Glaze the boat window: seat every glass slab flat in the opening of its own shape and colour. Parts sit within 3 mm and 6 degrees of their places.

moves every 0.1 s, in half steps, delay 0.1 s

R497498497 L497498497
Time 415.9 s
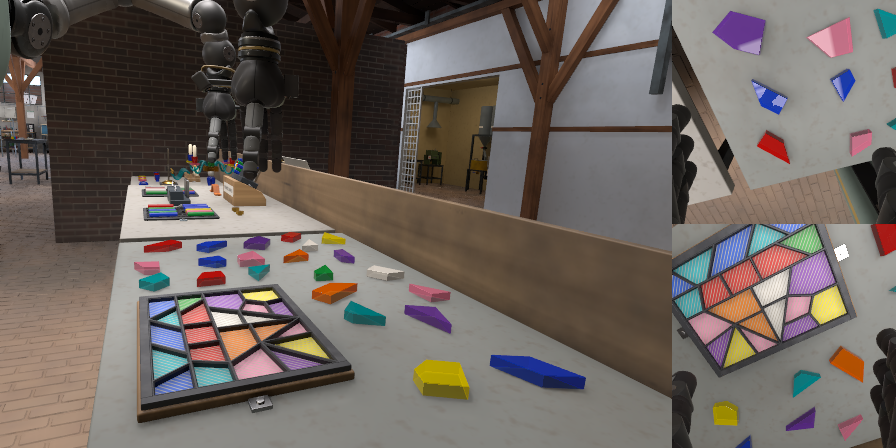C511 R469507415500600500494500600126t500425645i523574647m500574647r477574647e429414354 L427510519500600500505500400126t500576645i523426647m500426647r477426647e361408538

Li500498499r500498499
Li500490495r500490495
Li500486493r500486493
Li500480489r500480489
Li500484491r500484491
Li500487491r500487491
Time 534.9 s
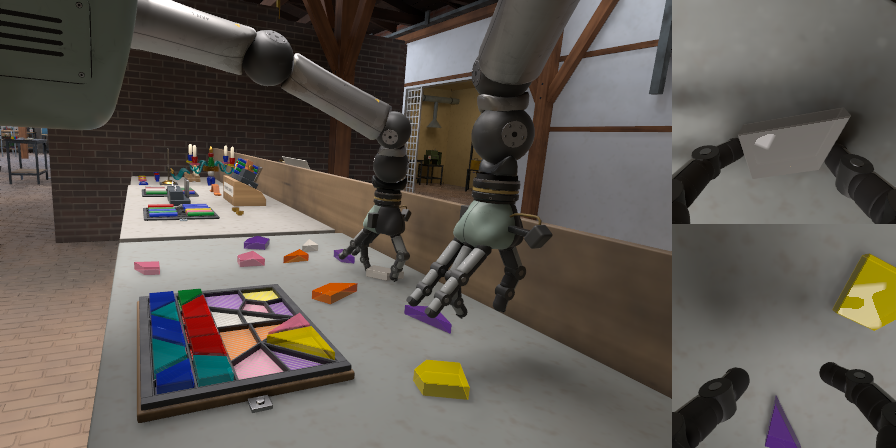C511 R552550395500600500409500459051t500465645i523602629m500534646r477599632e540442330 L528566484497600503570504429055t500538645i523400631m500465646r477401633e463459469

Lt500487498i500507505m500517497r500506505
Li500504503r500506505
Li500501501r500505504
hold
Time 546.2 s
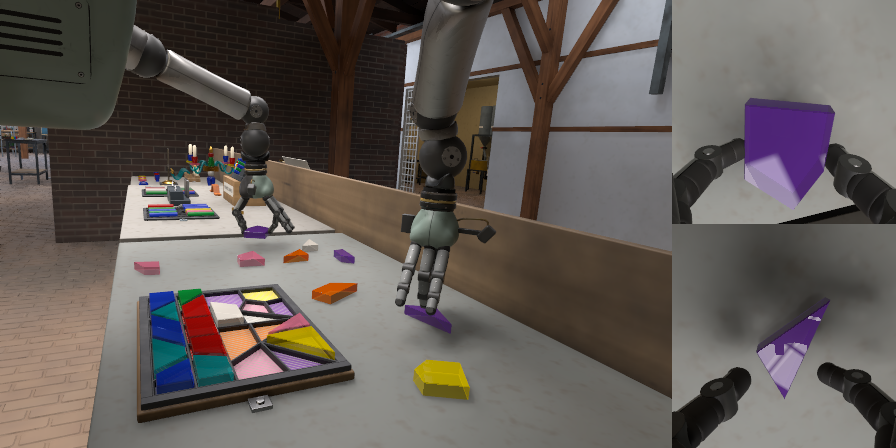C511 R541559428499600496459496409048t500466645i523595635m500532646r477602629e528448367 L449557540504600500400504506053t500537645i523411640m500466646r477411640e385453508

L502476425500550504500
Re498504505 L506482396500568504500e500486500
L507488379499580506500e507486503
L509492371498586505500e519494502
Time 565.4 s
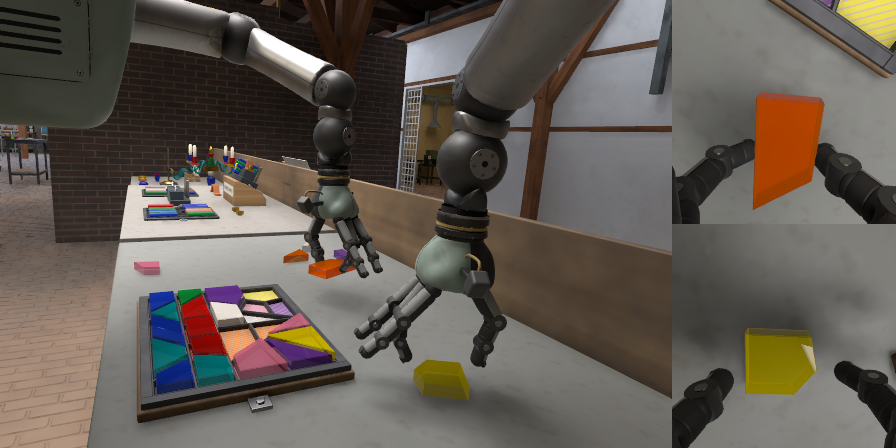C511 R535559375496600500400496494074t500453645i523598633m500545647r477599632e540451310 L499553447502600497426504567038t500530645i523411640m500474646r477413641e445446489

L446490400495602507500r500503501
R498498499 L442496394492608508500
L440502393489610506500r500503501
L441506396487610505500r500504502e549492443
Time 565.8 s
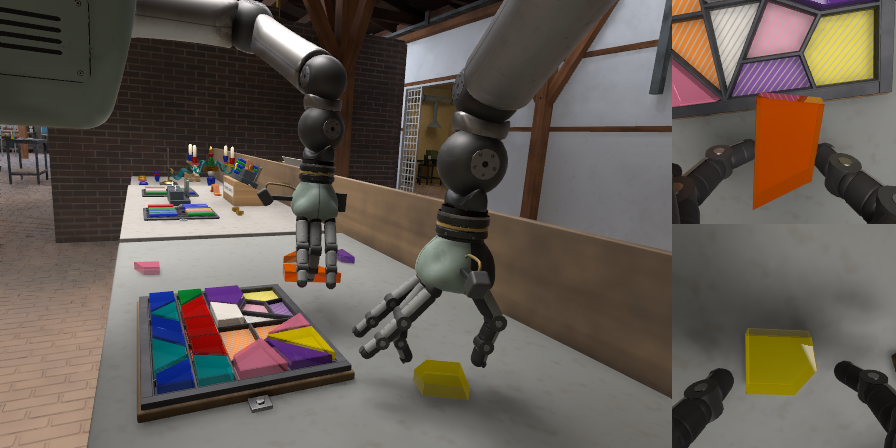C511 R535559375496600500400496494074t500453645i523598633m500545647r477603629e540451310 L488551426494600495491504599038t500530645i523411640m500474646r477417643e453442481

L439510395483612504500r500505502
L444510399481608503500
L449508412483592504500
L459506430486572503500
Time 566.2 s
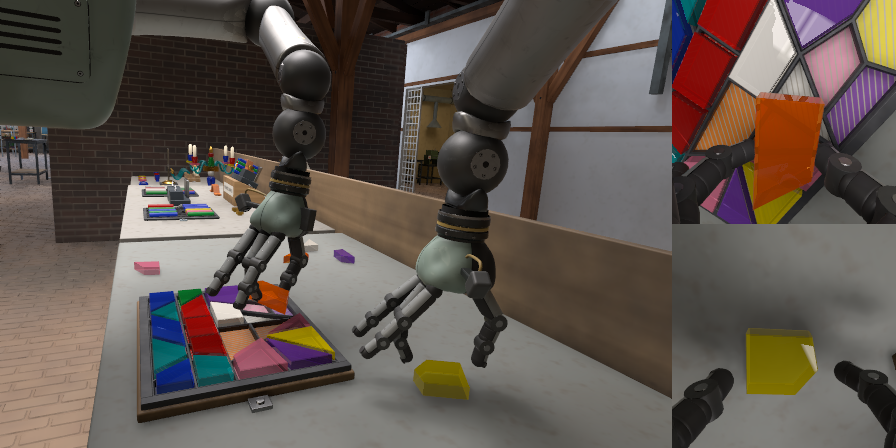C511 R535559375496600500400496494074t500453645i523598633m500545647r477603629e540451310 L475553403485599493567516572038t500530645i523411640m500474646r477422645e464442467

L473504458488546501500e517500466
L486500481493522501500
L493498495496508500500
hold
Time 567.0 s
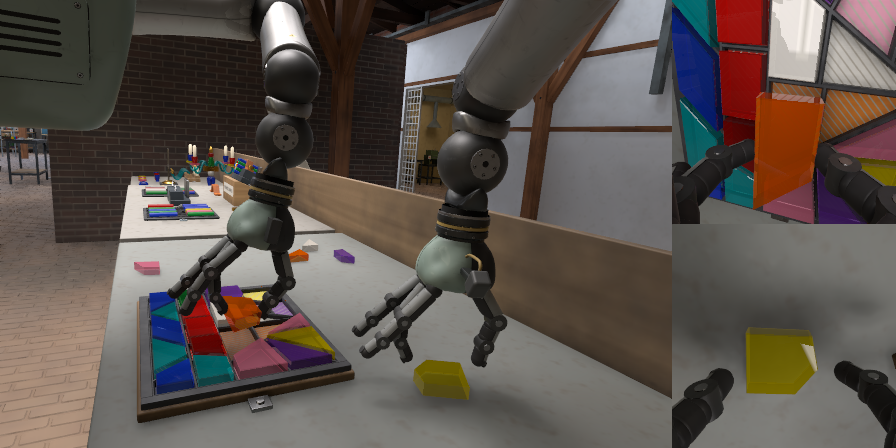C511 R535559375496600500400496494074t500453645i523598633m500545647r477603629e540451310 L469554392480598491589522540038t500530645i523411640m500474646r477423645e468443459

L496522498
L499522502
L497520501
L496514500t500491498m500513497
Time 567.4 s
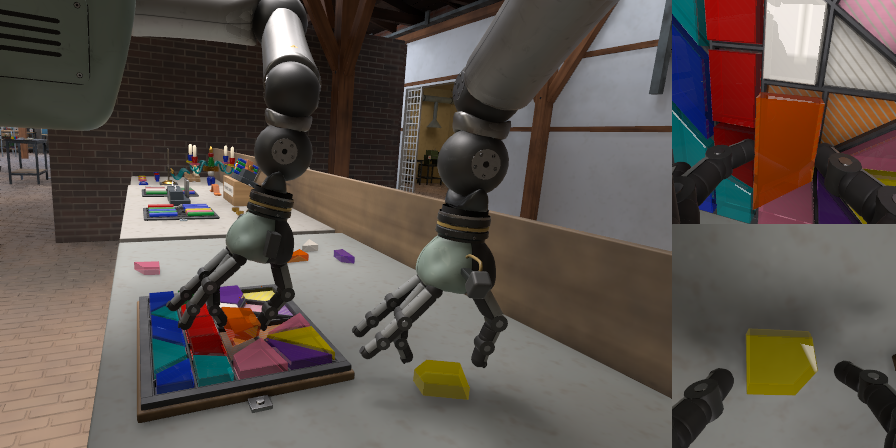C511 R535559375496600500400496494074t500453645i523598633m500545647r477603629e540451310 L469559392480598493589521540038t500530645i523411640m500474646r477423645e470446457

L497508501t500497499m500504499
L497504501t500501500m500499500
hold
Lt500501500
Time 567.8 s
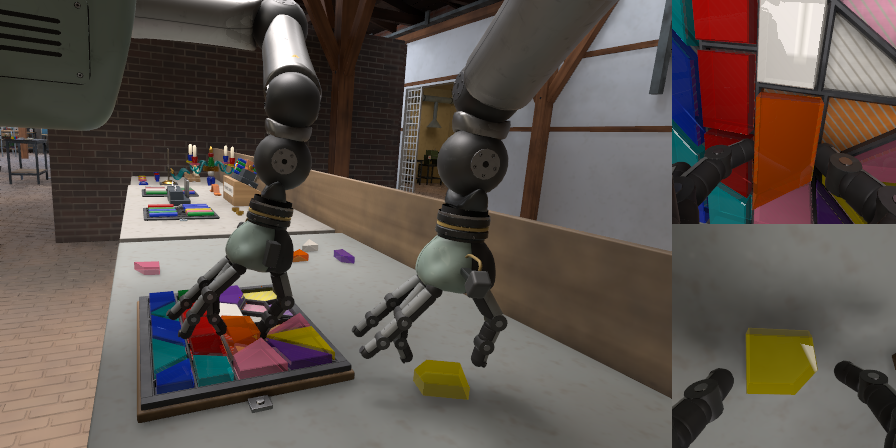C511 R535559375496600500400496494074t500453645i523598633m500545647r477603629e540451310 L469562392480598493589521540040t500530645i523411640m500473647r477423645e470448456

L496498500t500501500m500499500
L494498499t500504500m500497500
Lt500508500i500496497m500493500r500492496
Lt500510500i500493495m500491500r500486492
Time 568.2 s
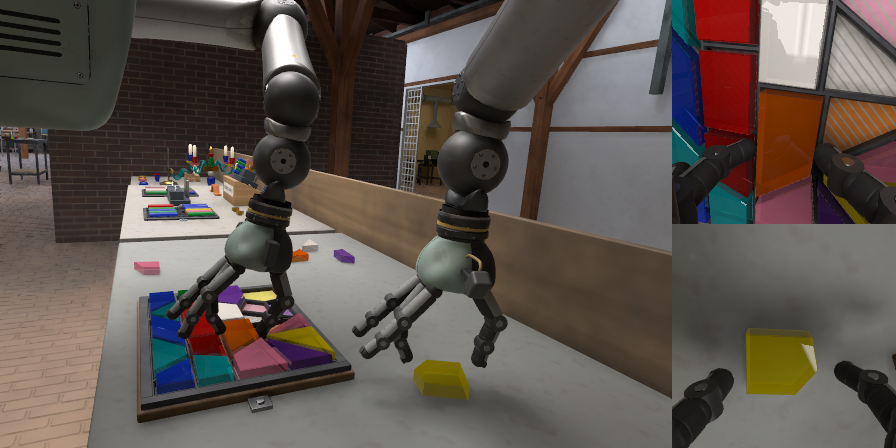C511 R535559375496600500400496494074t500453645i523598633m500545647r477603629e540451310 L469561392480598493589521540042t500532645i523411640m500472646r477423645e470448456

Lt500508500i500493495m500490500r500486492
Lt500506500i500492494m500489501r500484490
L500498500m500497500r500488492
L502492501i500496496r500490493
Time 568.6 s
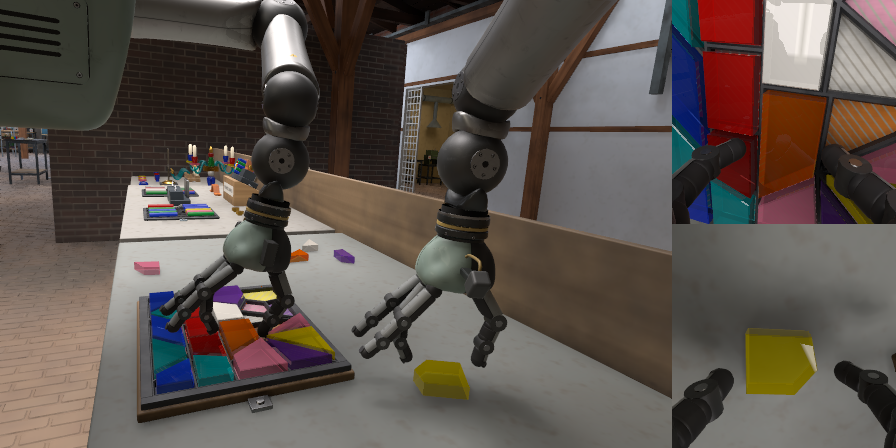C511 R535559375496600500400496494074t500453645i523598633m500545647r477603629e540451310 L468561392480598493589521540056t500537644i523404635m500463646r477408637e470448456

L502484501t500500501i500495496m500502500
L499474502t500496500m500505500r500497497
L496468505500502500500t500495500r500499499
L497472521501508498500t500495500m500505500
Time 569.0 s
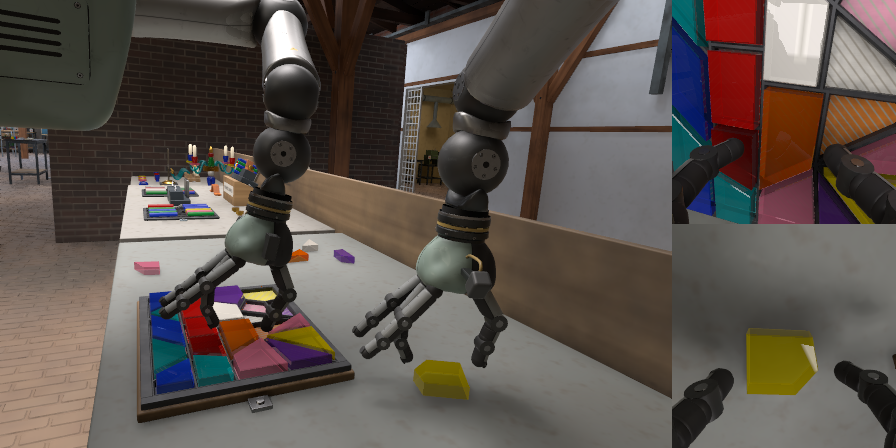C511 R535559375496600500400496494074t500453645i523598633m500545647r477603629e540451310 L469558392480598493589521540057t500538645i523401632m500464646r477399630e469446457

L500480544499512497500i500498498m500505500r500498498
L503486578497520497500t500499500i500498498m500501500
L507492610496530494500t500498500m500503500e454460570
L508494626495536491500t500499500i500497497m500499500r500497497e445458572
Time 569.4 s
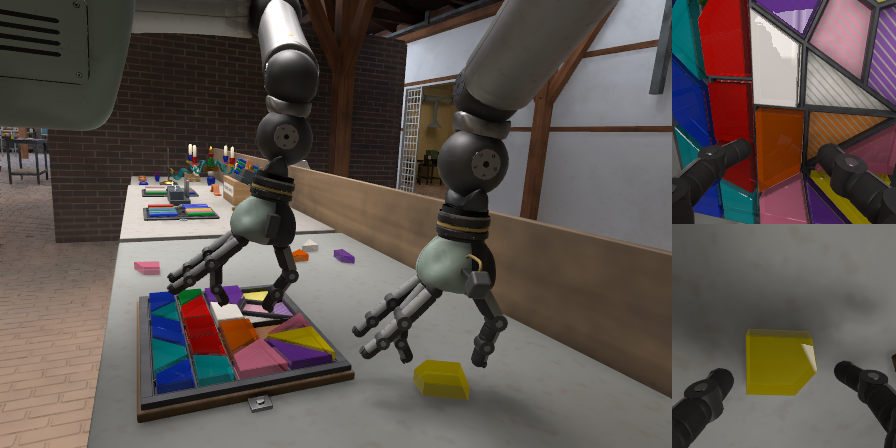C511 R535559375496600500400496494074t500453645i523598633m500545647r477603629e540451310 L469554402481598494593520531047t500534645i523400631m500469646r477400631e465440464

L508496632498538490500
L508498632498538490500m500499500e431480573
L509498635497538492500r500496496e417510584
L508500637499538493500e415528581
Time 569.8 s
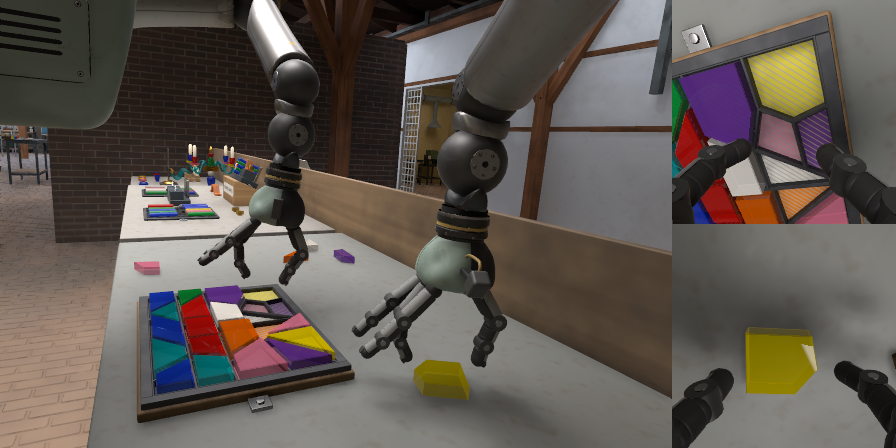C511 R535559375496600500400496494074t500453645i523598633m500545647r477603629e540451310 L472553430485599496599515504047t500533645i523400631m500468646r477400632e451432480

L507500638500540491500r500497498e416524568
L508500637500540491500e422524553
L510502633501538492500r500497497e431522542
L508508637503540493500r500499499e436526536
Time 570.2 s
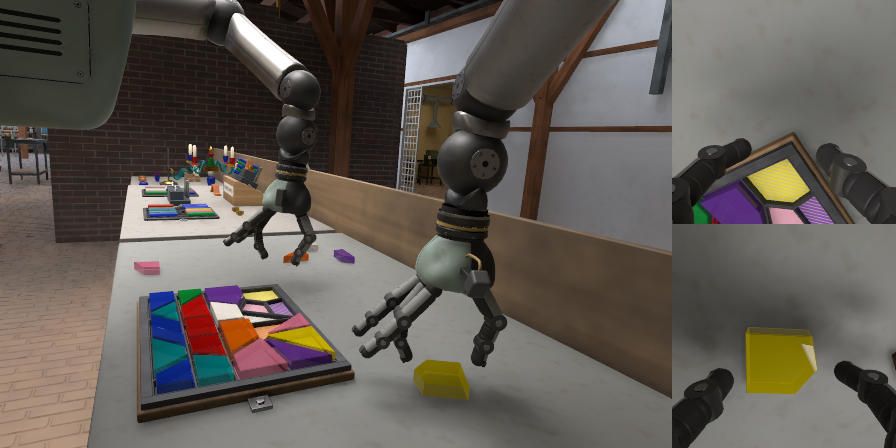C511 R535559375496600500400496494074t500453645i523598633m500545647r477603629e540451310 L474553460490599498596509475047t500533645i523400631m500468646r477399630e432437496

L510512633502540495500e452520525
L510518631501538494500e464526517
L511520629503538493500e475526511
L506518612502534495500e483530508
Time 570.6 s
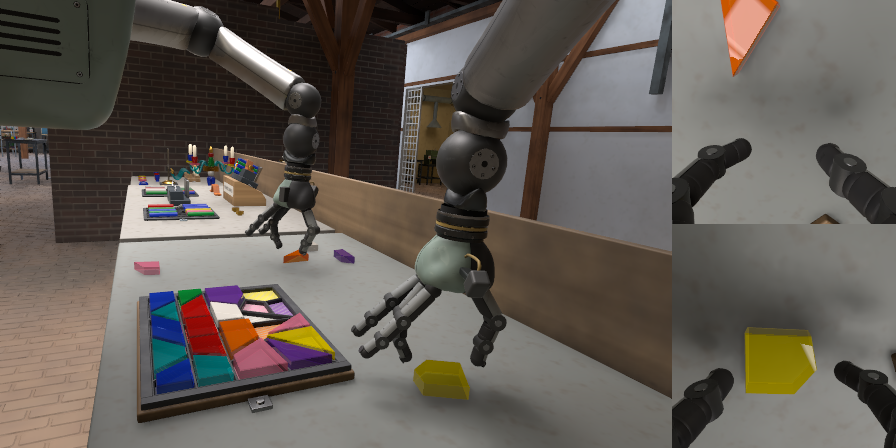C511 R535559375496600500400496494074t500453645i523598633m500545647r477603629e540451310 L477556490494600500585506448047t500533645i523400631m500468646r477397629e420443502

L505514589502528495500e491524505
L502508555503518497500
L502502525503508499500
L502498505
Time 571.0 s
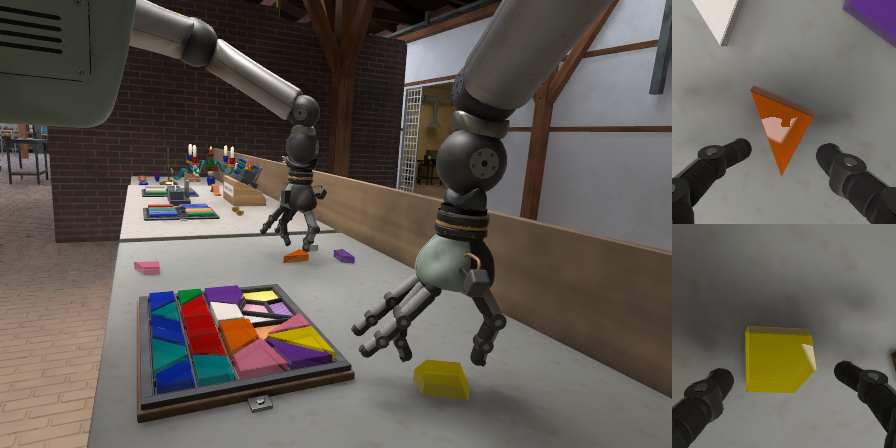C511 R535558376496600500400496494074t500453645i523598633m500545647r477603629e540451310 L478560510497600502573504432047t500533645i523400631m500468646r477398629e417447504

hold
hold
hold
hold
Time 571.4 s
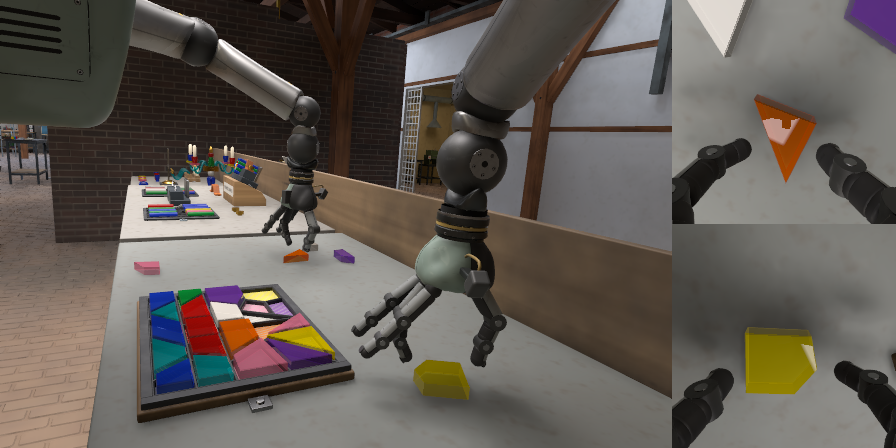C511 R535559375496600500400496494074t500453645i523598633m500545647r477603629e540451310 L478560511497600503572504431047t500533645i523400631m500468646r477398629e417447504

hold
L500498496
hold
hold
hold
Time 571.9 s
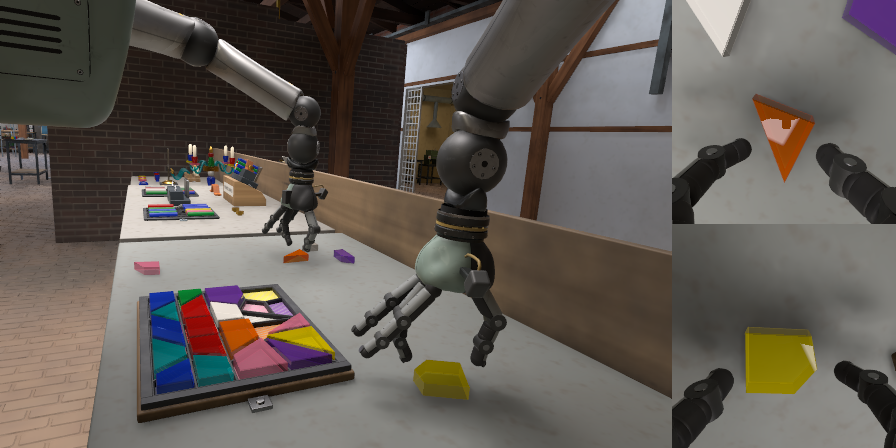C511 R535559375496600500400496494074t500453645i523598633m500545647r477603629e540451310 L478560511497600503572504431047t500533645i523400631m500468646r477398629e417447504

L496508494
L494520493501498498500
L494526493
L495526496500498500500t500498500i500498498m500501500
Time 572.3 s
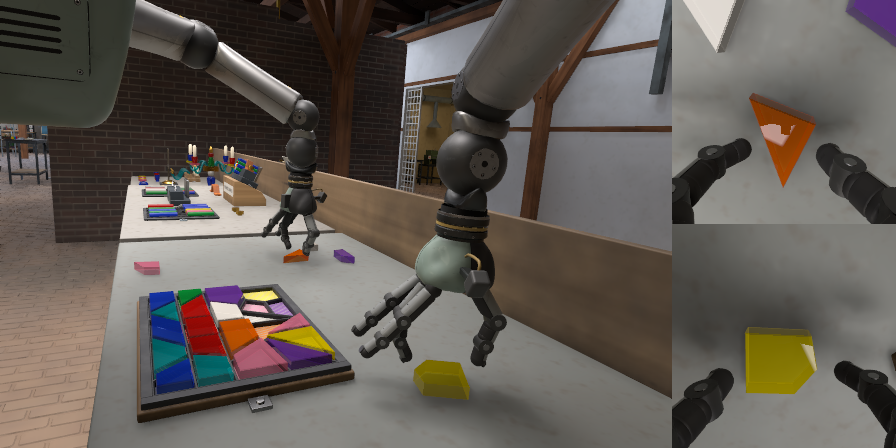C511 R535559375496600500400496494074t500453645i523598633m500545647r477603629e540451310 L478563510497600503573504432047t500533645i523400631m500468646r477398629e417448504

L499518497t500495500m500505500
L499510497t500492500m500508500
L499504497t500489500i500497497m500511500
Lt500498500i500497497m500503500
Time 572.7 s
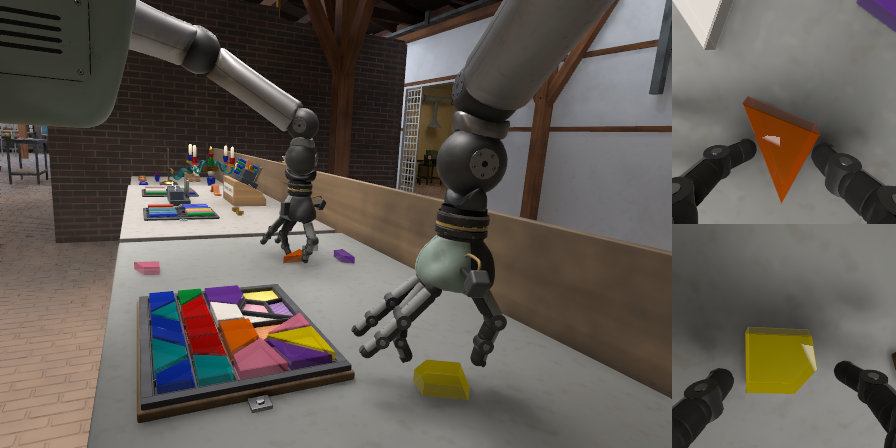C511 R535559375496600500400496494074t500453645i523598633m500545647r477603629e540451310 L478566510497600503573504432037t500529645i523401632m500473646r477398629e418451503

Lt500494499i500498499m500508498r500503503
Lt500490497i500502501m500514495r500506505
Lt500488497i500505504m500516495r500506505
L498498499t500489497i500506505r500506505
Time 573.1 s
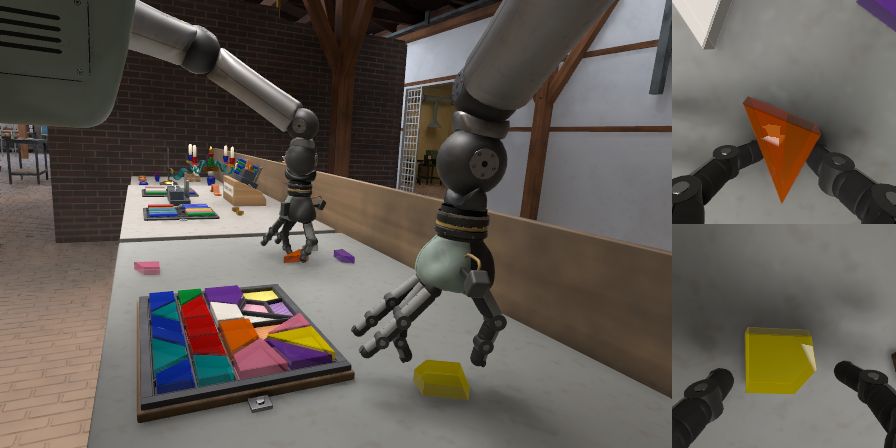C511 R535559375496600500400496494074t500453645i523598633m500545647r477603629e540451310 L478567510497600503573504432027t500524644i523402633m500479645r477401632e418451503

L498496499t500493498i500506505m500509498r500506505
L498484499t500496499i500507505m500505499r500506505
L498468499i500503502
L499450497r500502501
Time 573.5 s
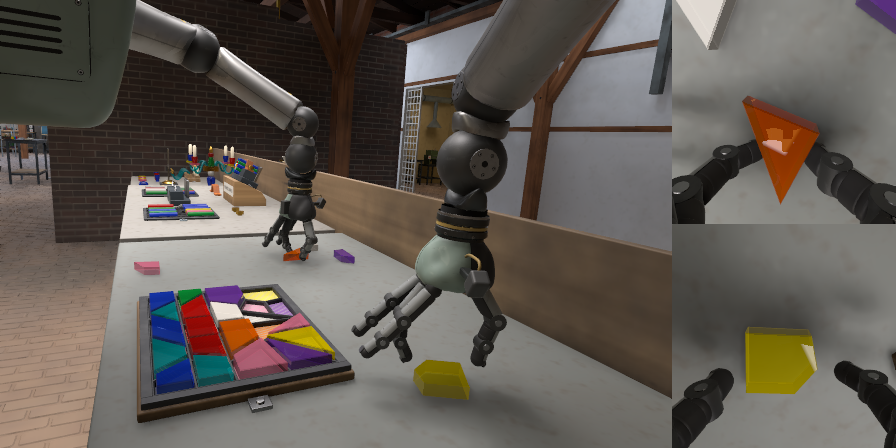C511 R535559375496600500400496494074t500453645i523598633m500545647r477603629e540451310 L478565510497600503573504432027t500523645i523409639m500478646r477408638e418450503

L500440491500496500500i500501500m500507498
L498448475498482499500t500494498i500503502m500509497r500501500
L497464453496462498500t500493498i500505503m500511497r500505503
L498478420495436498500t500492498i500506503m500512496r500507504
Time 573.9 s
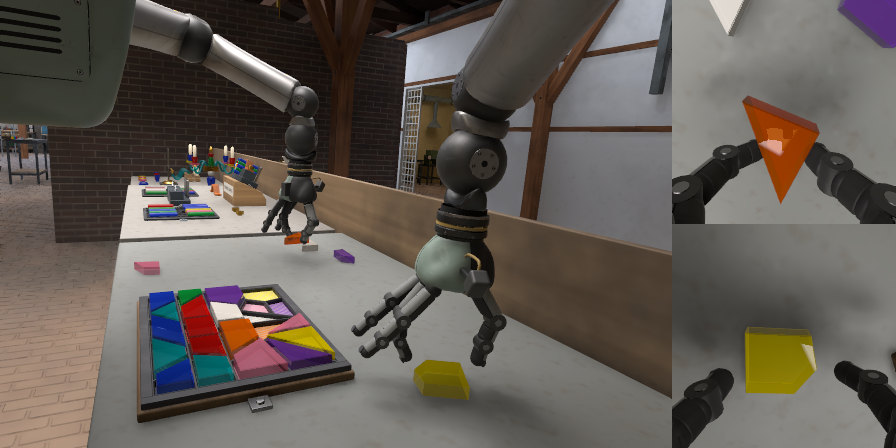C511 R535559375496600500400496494074t500453645i523598633m500545647r477603629e540451310 L478554506498600502580503440027t500523645i523411640m500479646r477410639e415445504

L497484392493412497500t500491497m500514495r500507504
L496490380492402499500t500490497i500504502m500515495r500506503
L498494379489398500500i500505502r500505502
L497496381488400501500t500490497i500505503m500515495r500504502
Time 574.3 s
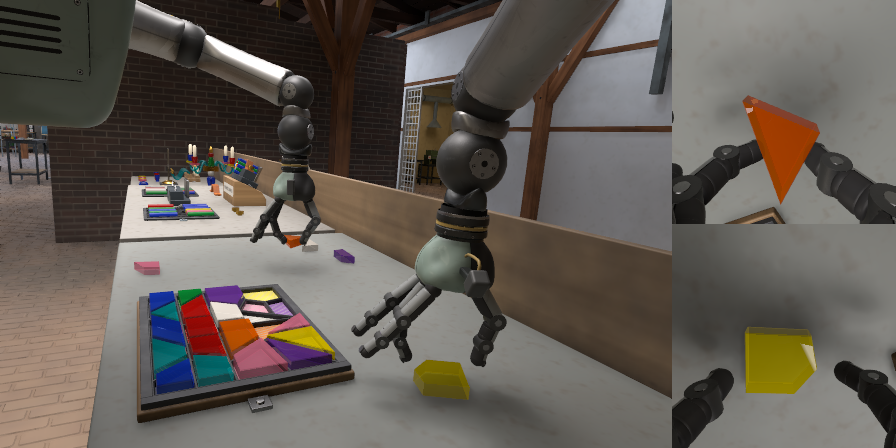C511 R535559375496600500400496494074t500453645i523598633m500545647r477603629e540451310 L477551483501600497600499501026t500523644i523417643m500479646r477417643e412448505

L498498385488404503500i500505502r500504502
L497500383487402505500
L497500381484400506500e536526487
L497500381483400508500e540528485
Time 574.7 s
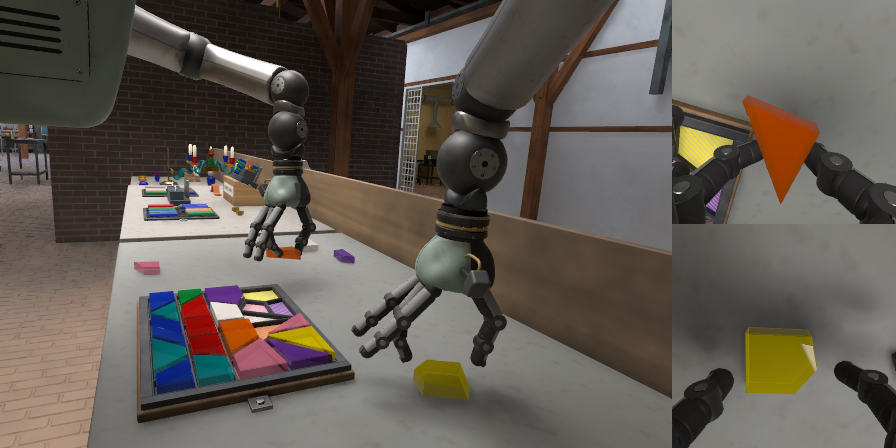C511 R535559375496600500400496494074t500453645i523598633m500545647r477603629e540451310 L477551457505599490573504568026t500523644i523423645m500479646r477422645e416454504

L497502381484402511500e548530480
L496504380484402512500
L496508380482402512500
L497510381481400514500
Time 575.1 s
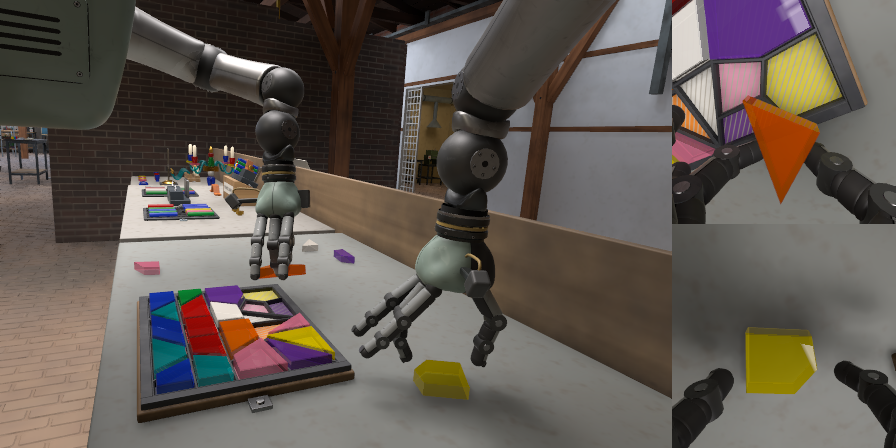C511 R535559375496600500400496494074t500453645i523598633m500545647r477603629e540451310 L477552431508598483507517598026t500523644i523423645m500479646r477422645e426461500

L496510385482406516500
L498508401483418514500e549542458
L497506427486438511500e533530469
L496502459490464507500e516516483
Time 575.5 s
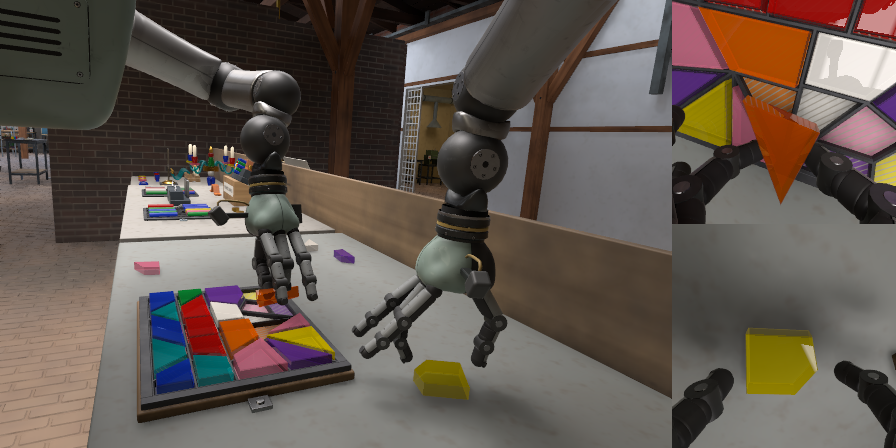C511 R535559375496600500400496494074t500453645i523598633m500545647r477603629e540451310 L477555407512597477444526579026t500523644i523423645m500479646r477422645e438471491

L496500483497484503500
hold
hold
L497498501498500499500
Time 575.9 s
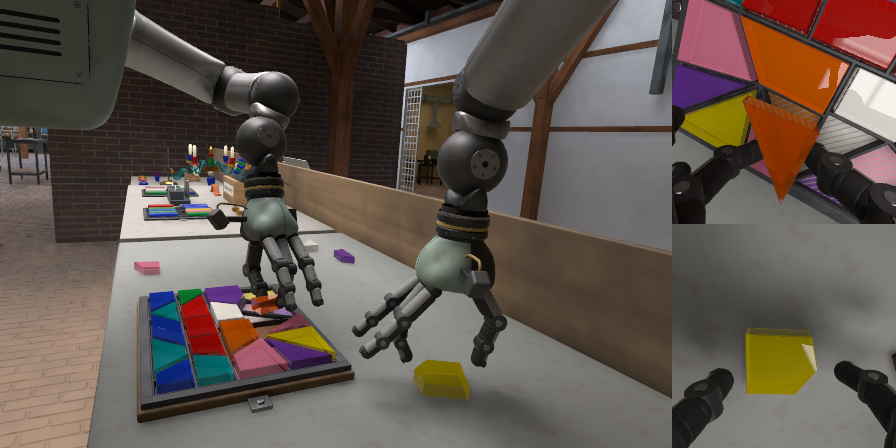C511 R535559375496600500400496494074t500453645i523598633m500545647r477603629e540451310 L477555403512596476434526571026t500523644i523423645m500479646r477422645e441473488

hold
hold
hold
L497498501
L497500503
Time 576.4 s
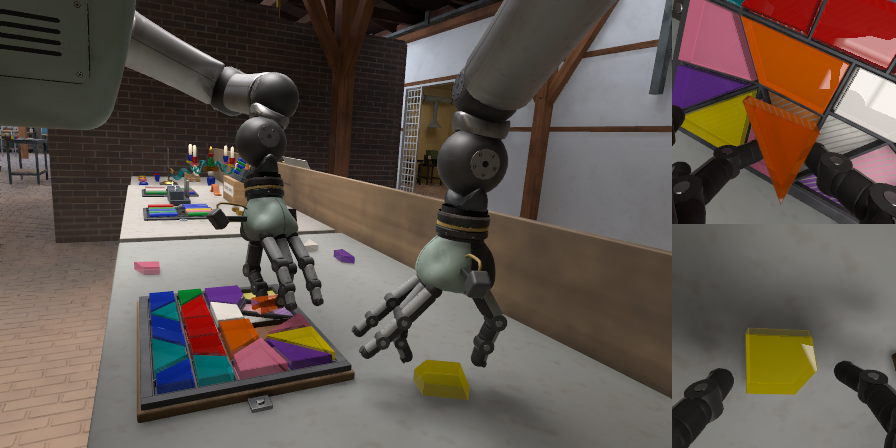C511 R535559375496600500400496494074t500453645i523598633m500545647r477603629e540451310 L477555403512596475434527571026t500523644i523423645m500479646r477422645e441474488

hold
hold
hold
L500506500
L502516501498500499500
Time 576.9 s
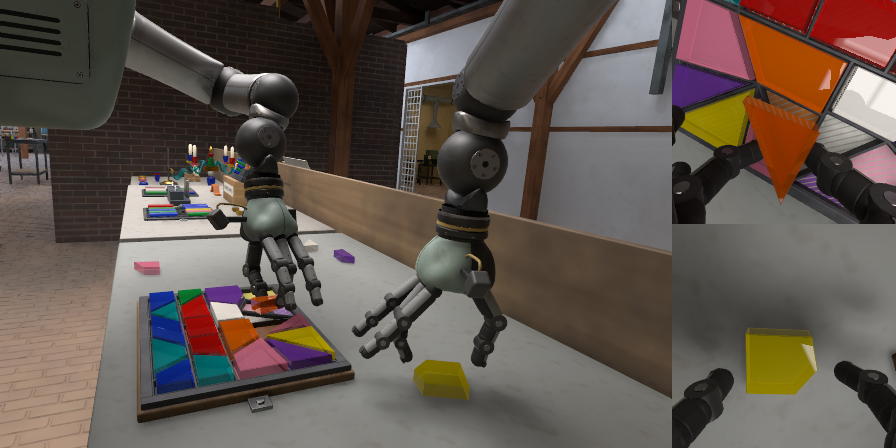C511 R535559375496600500400496494074t500453645i523598633m500545647r477603629e540451310 L477555404512596475434527571026t500523644i523423645m500479646r477422645e440474488

L501520503496500498500
L498520504
L497516501
L498512499t500492498m500512497
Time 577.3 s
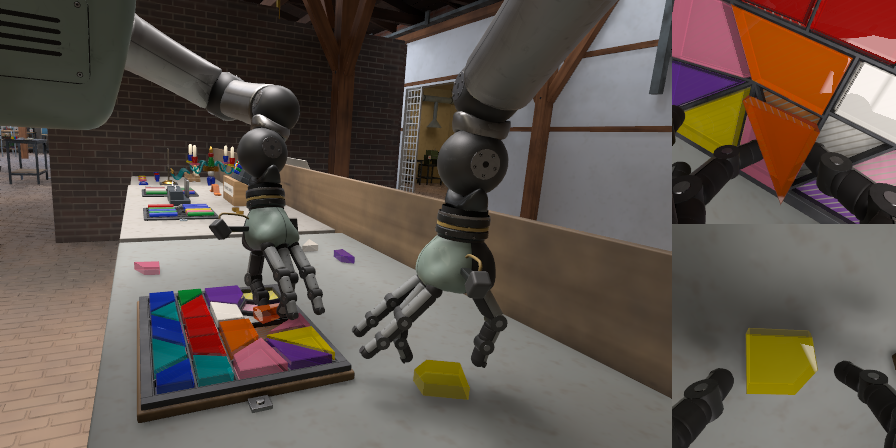C511 R535559375496600500400496494074t500453645i523598633m500545647r477603629e540451310 L478559404513596474435528570026t500523644i523423645m500479646r477422645e438477489

L498508499t500497499m500504499
Lt500501500m500499500
hold
L498500499t500501500m500499500
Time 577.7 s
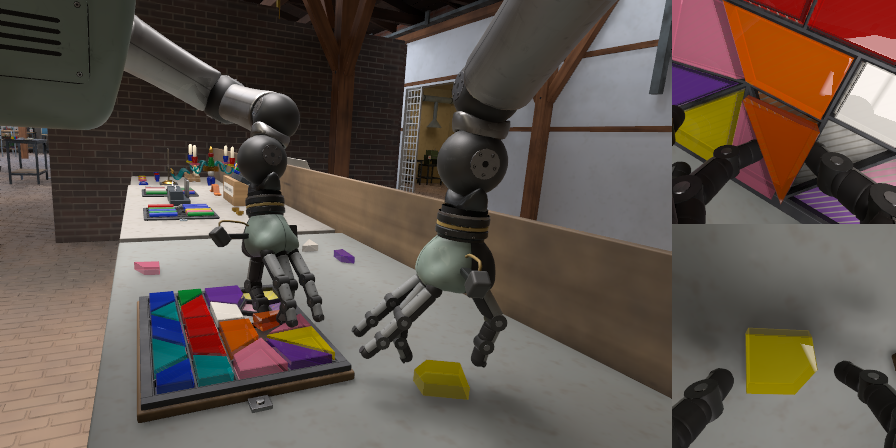C511 R535559375496600500400496494074t500453645i523598633m500545647r477603629e540451310 L478561404513596474435528570027t500524645i523423645m500479646r477422645e438478489

L499498497t500501500m500499500
L502496496t500503500m500496500
Lt500508500i500492496m500491500r500492496
Lt500510500i500486492m500488501r500486492
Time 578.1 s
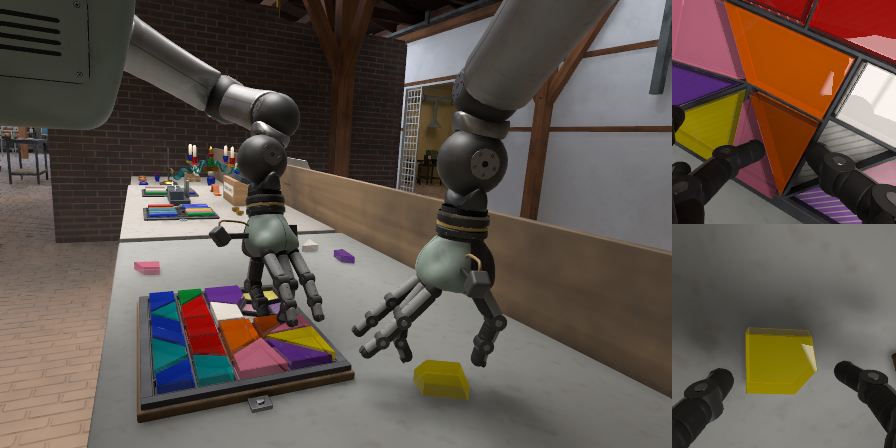C511 R535559375496600500400496494074t500453645i523598633m500545647r477603629e540451310 L478561404513596474435528570029t500525645i523423645m500478646r477422645e438478488

Lt500508500i500486492m500491501r500486492
Lt500503500i500484490m500497500r500487491
Li500488492r500488491
L496492500t500499500i500490493m500501500r500490492
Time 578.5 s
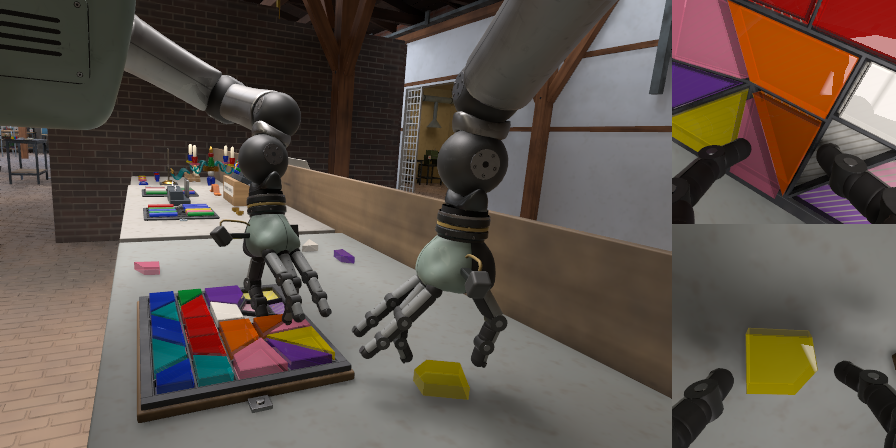C511 R535559375496600500400496494074t500453645i523598633m500545647r477603629e540451310 L478561403513596474435528570048t500534645i523408637m500468647r477408637e438478488

L496484500i500494495m500501500
L497474501t500498500i500497498m500503500
L498468504t500494499i500501501m500509498r500502502
L500472520501496503500t500499500i500500499m500501500r500499499
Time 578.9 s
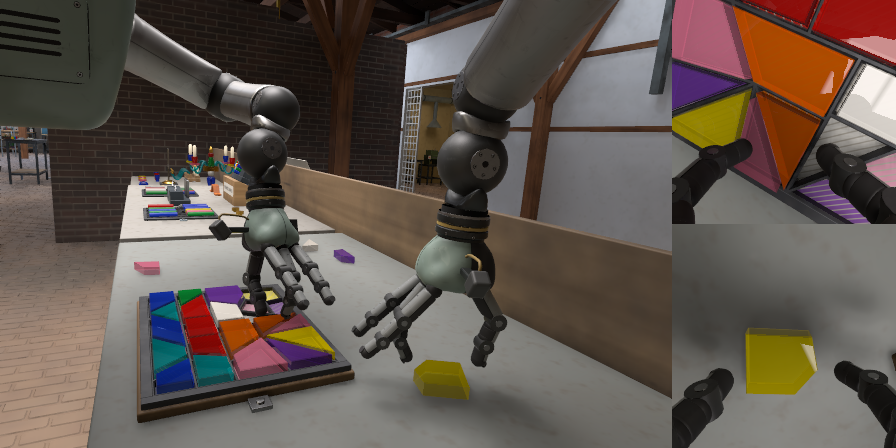C511 R535559375496600500400496494074t500453645i523598633m500545647r477603629e540451310 L478558404513596474435528570046t500533645i523398629m500469646r477398630e439476489

L500482546502492505500t500499500
L502486580502486505500i500498498
L505490609504478506500i500496496e435468548
L505494629503476508500i500496496e431466544
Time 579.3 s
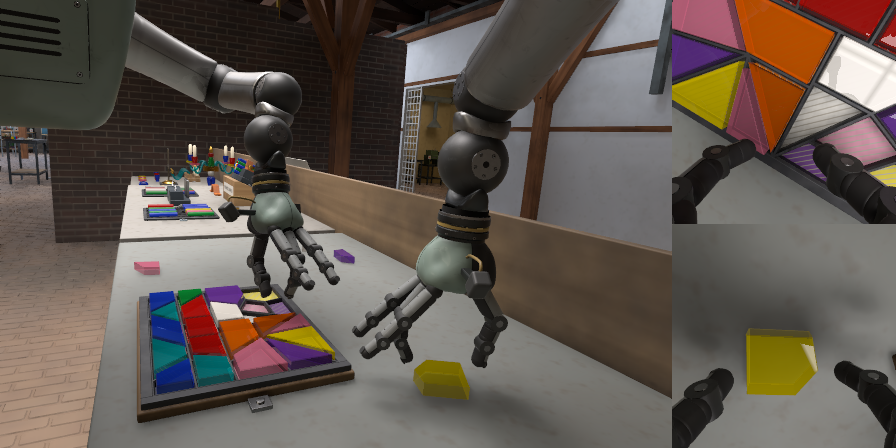C511 R535559375496600500400496494074t500453645i523598633m500545647r477603629e540451310 L479554414512596476429525566042t500531645i523401632m500471646r477398629e433472494

L505496638505474509500e428470540
L505498638506474507500e434476530
L506498636506474507500e444476523
L505498638506474507500
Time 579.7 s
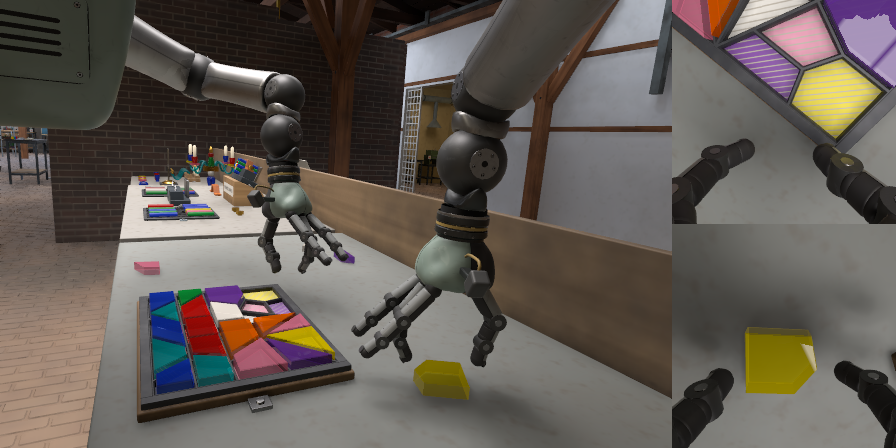C511 R535558375496600500400496494074t500453645i523598633m500545647r477603629e540451310 L480553443510598481417519552042t500531645i523401632m500471646r477398629e418465502

L506498636506474507500
L508498637506472507500
L507500634508474506500
L505500633508474506500
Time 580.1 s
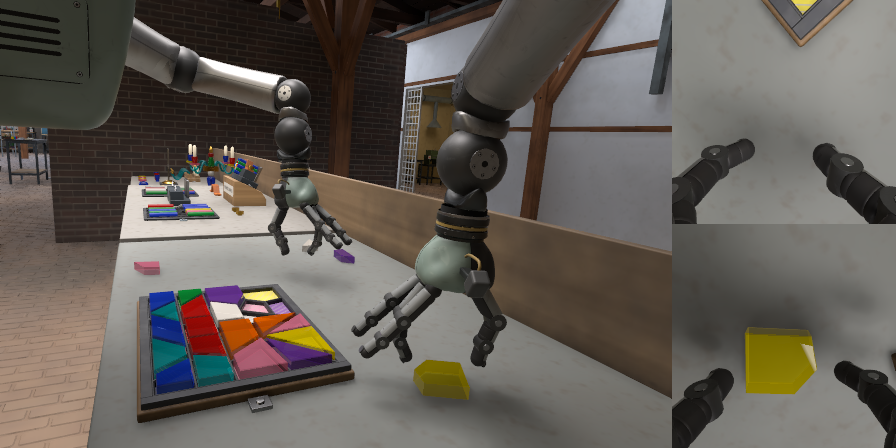C511 R535559375496600500400496494074t500453645i523598633m500545647r477603629e540451310 L482553474508599486407512534042t500531645i523401632m500471646r477398629e409461505

L506500636507472505500
L506506636507472503500e520492498
L506512636507474503500e529494493
L507516634507474503500e542502488
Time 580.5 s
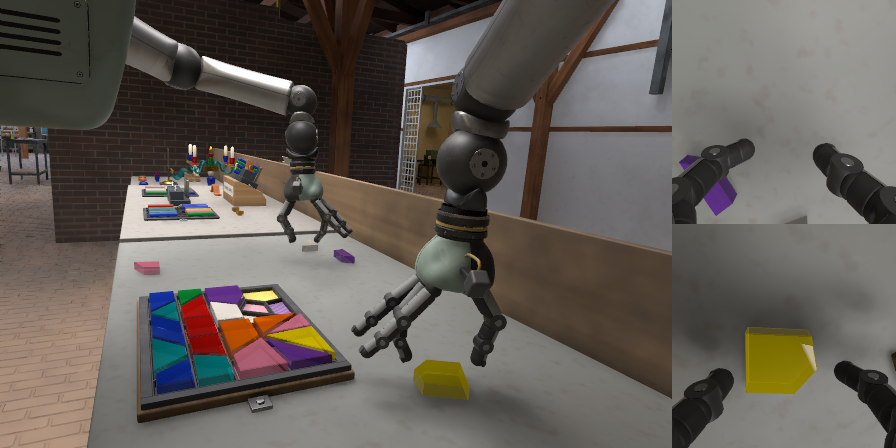C511 R535558375496600500400496494074t500453645i523598633m500545647r477603629e540451310 L483554504506600492401507515042t500531645i523401632m500471646r477398629e409459506

L506520631509474504500e560508483
L506518616510478502500e569512478
L505514589506482501500e567516472
L500510555504488500500e553512479
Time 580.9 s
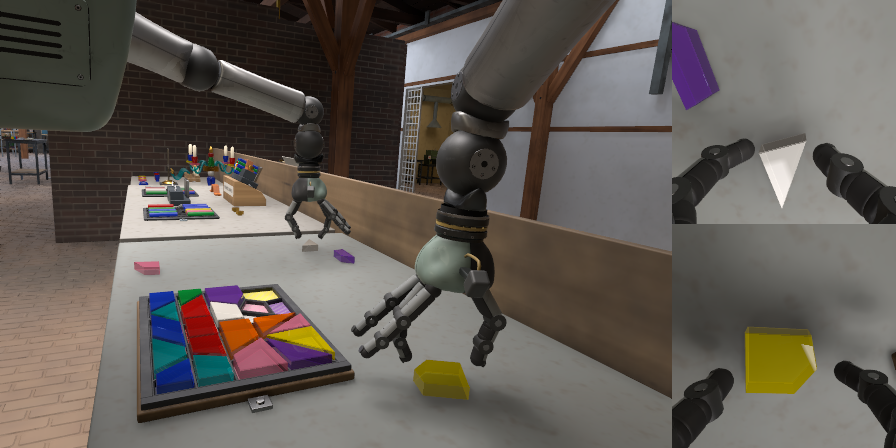C511 R535558375496600500400496494074t500453645i523598633m500545647r477603629e540451310 L485558533504600498400504497042t500531645i523401632m500471646r477398629e419460502

L500504526504494500500
hold
hold
hold
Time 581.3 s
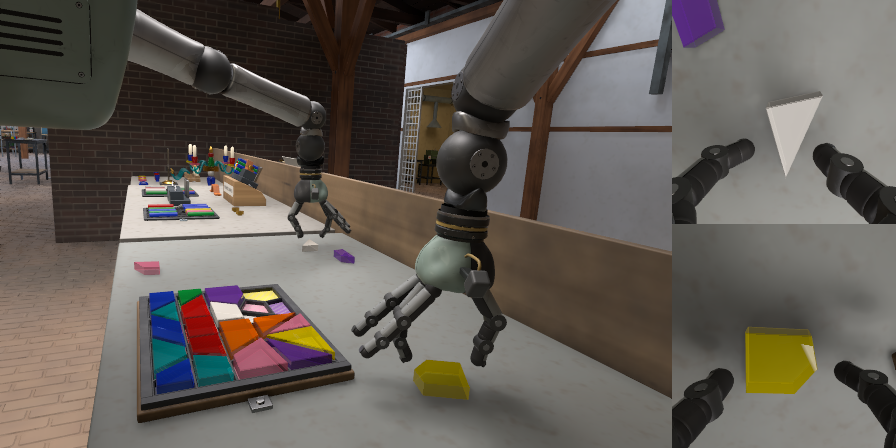C511 R535559375496600500400496494074t500453645i523598633m500545647r477603629e540451310 L485559541504600500401504490042t500531645i523401632m500471646r477398629e425462500

hold
hold
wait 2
L498498495
hold
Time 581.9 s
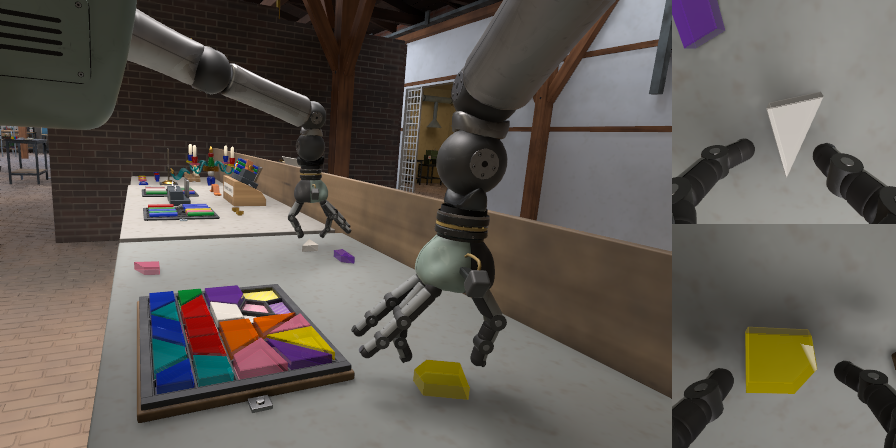C511 R535559375496600500400496494074t500453645i523598633m500545647r477603629e540451310 L486559541504600501401504491042t500531645i523401632m500471646r477398629e425462500

hold
hold
L496508494499500502500
L493518490
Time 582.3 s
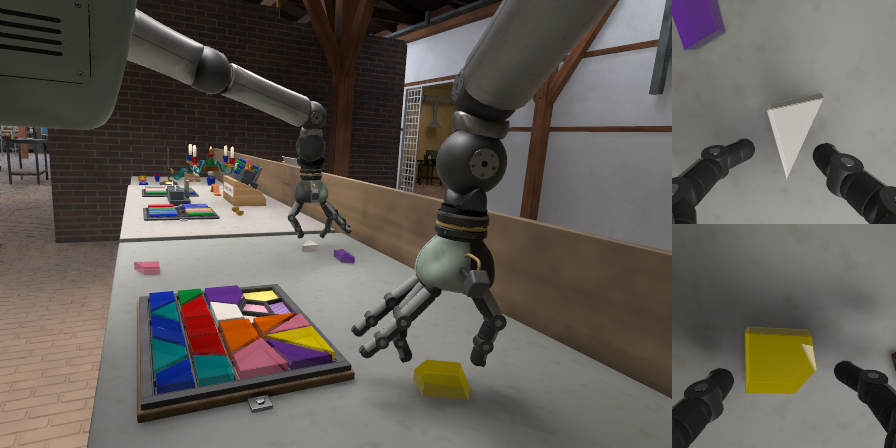C511 R535559375496600500400496494074t500453645i523598633m500545647r477603629e540451310 L486560541504600501401504491042t500531645i523401632m500471646r477398629e425462500

L495522491
L496522494t500499500i500496497m500501500
L495518496t500495500m500505500
L496510498t500492500m500508500
